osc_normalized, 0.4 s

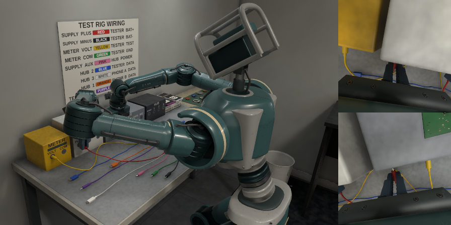R 520 97 60, 18 0 -98, 0 -100 0, 9. L 521 258 60, 17 -1 -98, 0 -100 1, 9. Base. Camera -299 853 611, 53 -76 -38, -81 -59 4

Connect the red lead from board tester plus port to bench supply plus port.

[0.044, 0.001, -0.001, 0.000, 0.000, 0.000, 1.00, 0.046, 0.001, 0.001, -0.001, -0.011, 0.014, 0.99, -0.002, 0.000, 0.001]
